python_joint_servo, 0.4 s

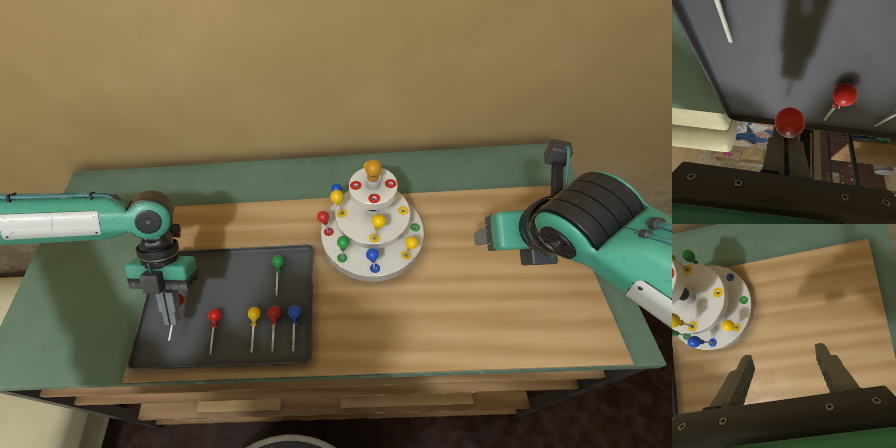R joints 121 57 -119 113 88 -60 36, 611 -275 244, 41 14 -90, 33 -94 0, 70. L joints 90 60 -109 117 115 -85 66, 373 268 79, -57 -15 -81, 25 -97 0, 3. Torso joints 612. Base. Camera 246 -153 763, 51 22 -83, 31 -95 -7
right.servo_j([2.106, 1.000, -2.077, 1.973, 1.543, -1.043, 0.633])
right.gripper.move(0.070)
left.servo_j([1.564, 1.047, -1.911, 2.037, 1.999, -1.490, 1.146])
left.gripper.move(0.003)
torso.move(0.612)
base.move(0.000, 0.000, 0.000)

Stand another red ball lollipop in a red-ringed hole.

right.servo_j([2.107, 1.001, -2.077, 1.975, 1.542, -1.044, 0.633])
left.servo_j([1.597, 0.996, -1.887, 2.039, 1.963, -1.514, 1.132])
left.gripper.move(0.000)
base.move(0.000, 0.000, 0.001)
